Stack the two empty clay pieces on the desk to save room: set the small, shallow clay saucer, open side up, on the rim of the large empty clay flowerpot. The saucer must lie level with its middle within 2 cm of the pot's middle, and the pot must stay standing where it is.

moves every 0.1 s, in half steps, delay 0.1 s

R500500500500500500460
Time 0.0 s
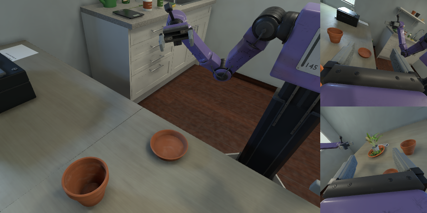C540 R523566412494507400404528508094e592615464 L586574302430507571568477570094e693531293

R500512498504504496460
R501530494509508491460
R501556488518514484468
R500578482525520479500
R500594478529524473500
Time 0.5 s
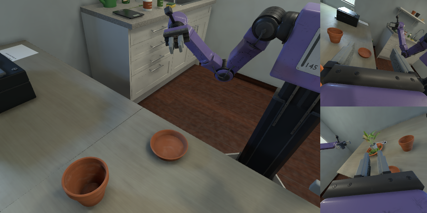C540 R524571411490512401406533513022e595615464 L586574302430507571568477570094e693531293

R500602478533528472500
R500604478534528470500e553502512
R500606478536528470500e547498513
R500604478534528470500e539498514
R500606478534528470500e533498510
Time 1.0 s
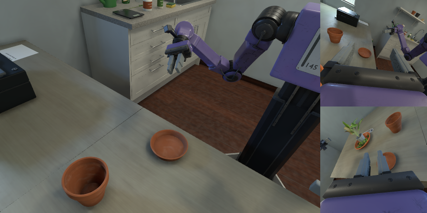C540 R523591407478536409419544538022e605616466 L586574302430507571568477570094e693531293

R499604478534528470500
R499604478536528470500
R499604476536528470500
R499602476536528470500
R499602476534528470500
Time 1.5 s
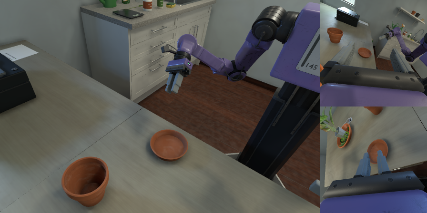C540 R523611402472560425438548562022e609616467 L586574302430507571568477570094e693531293

R497600475533528472500
R495600475533528472500
R493600473536528470500
R489594473529524475500e474520443
R487586470522518482500e499532405
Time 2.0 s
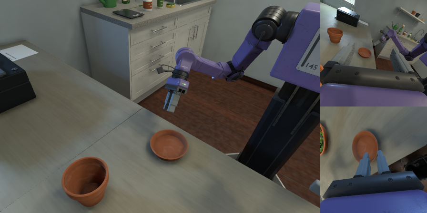C540 R522631397475580446461542582022e605616466 L586574302430507571568477570094e693531293

R491564473e517532401
R496538479e514520431
Re508508467
hold
hold
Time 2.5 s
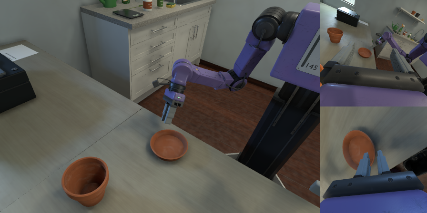C540 R520641393477585454468538587022e605621452 L586574302430507571568477570094e693531293

hold
R500502498
R495514491e502504480
R492530483e507506460
R487544474e508508447
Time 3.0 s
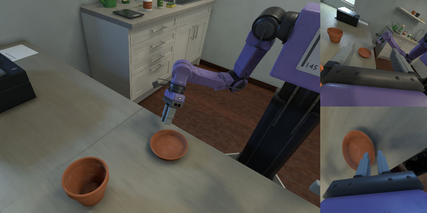C540 R520642392477585454468538587022e606621451 L586574302430507571568477570094e693531293

R485552470e509508443
R487550472e506506450
R489544477e505504458
R492532483e504502466
R495522487e505500470
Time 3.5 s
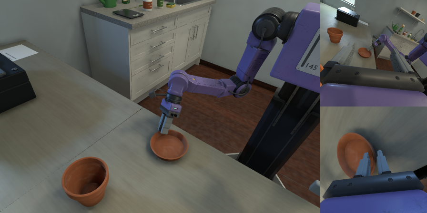C540 R517651387477585454468539587022e607622442 L586574302430507571568477570094e693531293

Re504500478
R500506496
hold
R500506496500500498500
hold
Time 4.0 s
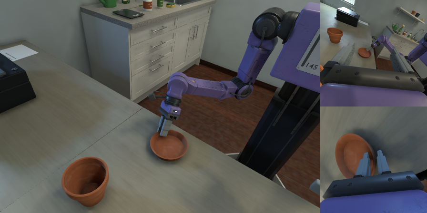C540 R517652387476585454468538587022e608622438 L586574302430507571568478570094e693531293

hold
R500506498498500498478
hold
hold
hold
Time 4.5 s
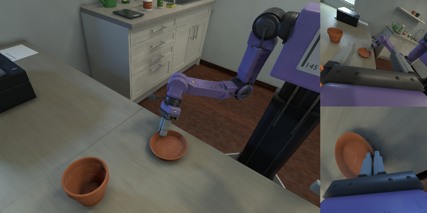C540 R517653386477586454468538587008e608622438 L586574302430507571568477570094e693531293

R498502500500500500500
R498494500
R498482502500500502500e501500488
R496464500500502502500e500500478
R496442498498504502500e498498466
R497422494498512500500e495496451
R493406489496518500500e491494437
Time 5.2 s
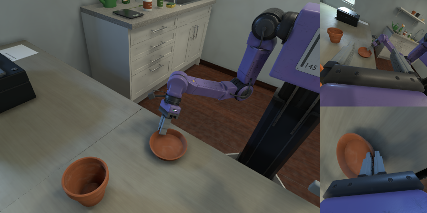C540 R516649386476586455468536588009e608623436 L585574302430507571568477570094e693531293

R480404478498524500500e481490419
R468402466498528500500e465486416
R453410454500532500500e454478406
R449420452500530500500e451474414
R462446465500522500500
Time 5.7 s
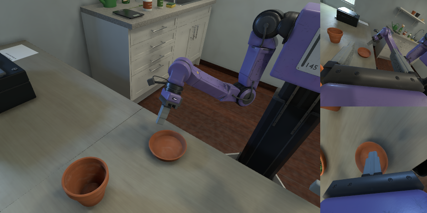C540 R512632382469586458482538591000e603621422 L586574302430507571568477570094e693531293

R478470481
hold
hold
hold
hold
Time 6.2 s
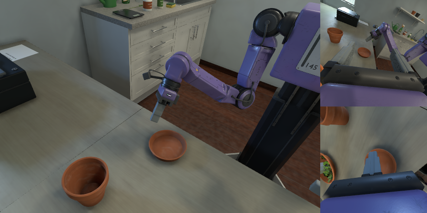C540 R507625378466586461491538592000e599618414 L586574302430507571568477570094e693531293

R516512520500492500522
R531526542500482500500
R553546568500472498500
R563562582500464498500
R556574571500466498500
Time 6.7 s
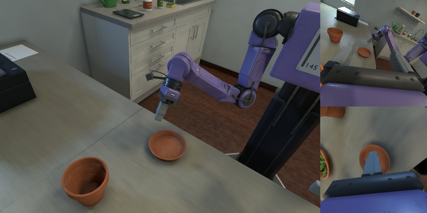C540 R512629384469586459482538591012e602620418 L586574302430507571568477570094e693531293

R543576549498470500500
R523556525
R511534511500490500500
hold
R502504502
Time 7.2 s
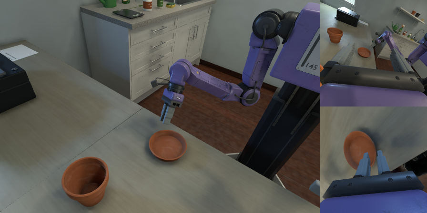C540 R519640392476585454468538587022e611622425 L586574302430507571568477570094e693531293

hold
hold
R495514491
R492530483
R487546474
R485554470
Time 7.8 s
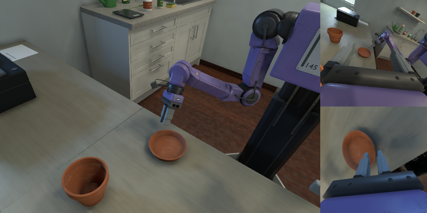C540 R519642391477586454468538587022e611621424 L586574302430507571568477570094e693531293

R485552472
R489544477
R492532483
R495522487
hold
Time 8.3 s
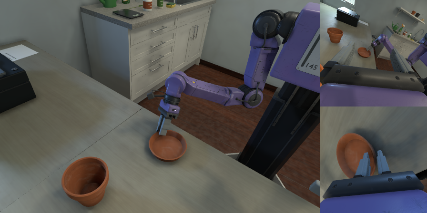C540 R516651386477586454468538587022e611620419 L586574302430507571568477570094e693531293

hold
hold
hold
R498504498500500500478
hold
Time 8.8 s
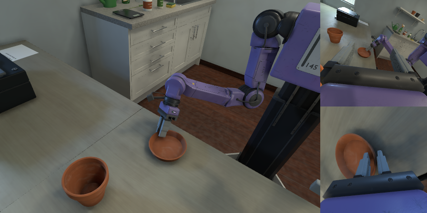C540 R516652385477586454468538587022e611620418 L586574302430507571568478570094e693531293

hold
hold
hold
R500494500
R500482500
R498464500
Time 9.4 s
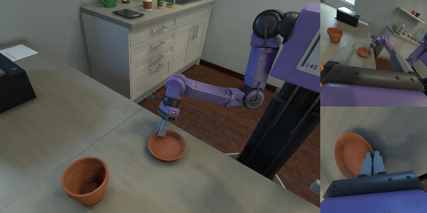C540 R516653385476586455468537587008e611620418 L586574302430507571568477570094e693531293

R496444498498504500500e485502510
R496424496496510500500e483500506
R493408489496518500500e480498498
R482398480496524500500e470494484
R471394469496530500500e457490473
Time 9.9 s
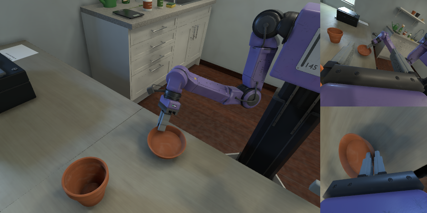C540 R515642384474586457473536589010e609620419 L586574302430507571568477570094e693531293

R457400457496532500500e444484461
R446406448496534500500
R436418440496534502500e442462423
R431426434496534502500e448452412
R428438427496532502500e455442402
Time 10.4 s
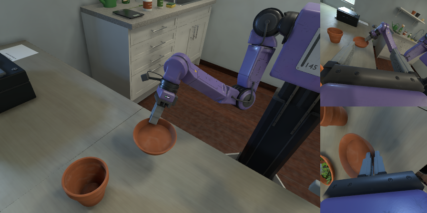C540 R505625376465587464494536593009e598617412 L586574302430507571568477570094e693531293

R426446423496532502500e459432401
R424454421496532502500
R423460419494534501500e459422415
R421468417494532501500e458416423
R419474412494532501500e458408425
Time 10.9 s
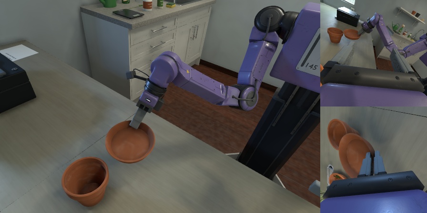C540 R490616361458587474516536592010e589605394 L586574302430507571568477570094e693531293

R420482410496532502500e453400434
R420488408496532504500e448394444
R425494415496528504500e444396457
R434498422496520504500e442404475
R447504438494512503500e445418488
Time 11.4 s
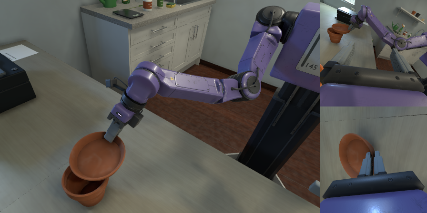C540 R473615345453587485536535586010e578585382 L586574302430507571568477570094e693531293

R459504453e454436499
R475502469e470462503
R490498483e486480498
hold
hold
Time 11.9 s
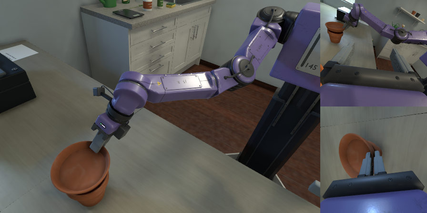C540 R466617338452586485540536584010e569573382 L585574302430507571568477570094e693531293

hold
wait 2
R502494500496500504500
R502504498487498505500
R504520496475498507500
R504532498471500509500
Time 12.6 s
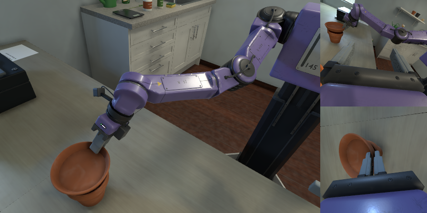C540 R466617338452586484539537584010e570573381 L585574302430507571568477570094e693531293

R504534500475500509500
R504526502
R504518502
R502508500
hold
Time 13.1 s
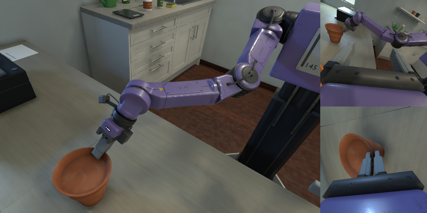C540 R467624338449582473537549579010e574578381 L585574302430507571568477570094e693531293

hold
hold
hold
R502502500500500500540
R502500500500500500540
R502498500500500500540
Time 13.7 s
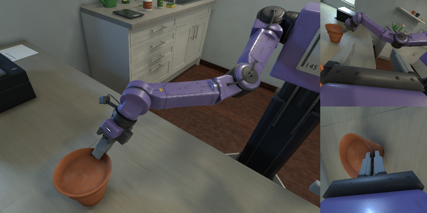C540 R467624338448581473537550579014e574579381 L586574302430507571568477570094e693531293

R502496502500500500540
R508486503500500500540
R513472508500500500512
R525446513
R534422518
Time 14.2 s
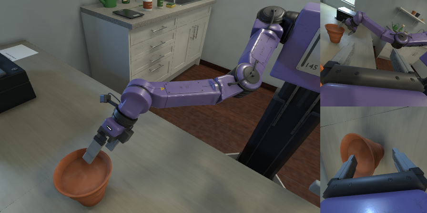C540 R468623338449581473537549579094e576579380 L586574302430507571568477570094e693531293

R542406521e548490471
R544400523e545486473
R542408521e537486476
R534422518
R523448511
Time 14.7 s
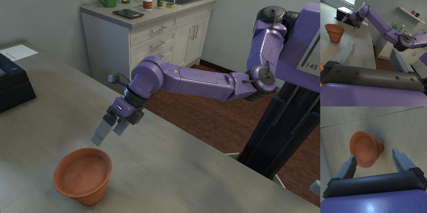C540 R475606342448581473537550579094e584577375 L586574302430507571568477570094e693531293

hold
hold
hold
hold
hold
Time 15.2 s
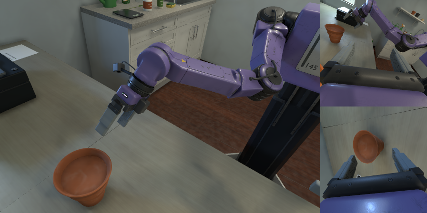C540 R478600343449581473537549579094e586575373 L586574302430507571568477570094e693531293

hold
hold
hold
hold
hold
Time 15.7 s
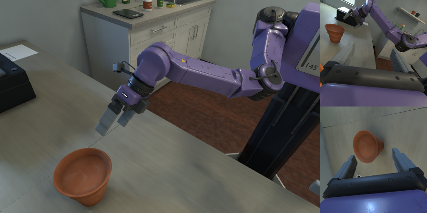C540 R478600343449581473537549579094e586575373 L586574302430507571568477570094e693531293

hold
hold
hold
hold
hold
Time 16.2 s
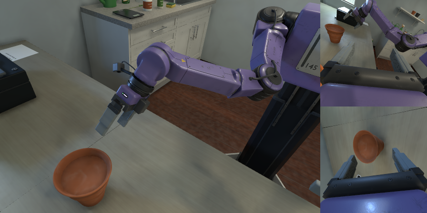C540 R478600343449581473537549579094e586575373 L586574302430507571568477570094e693531293

done
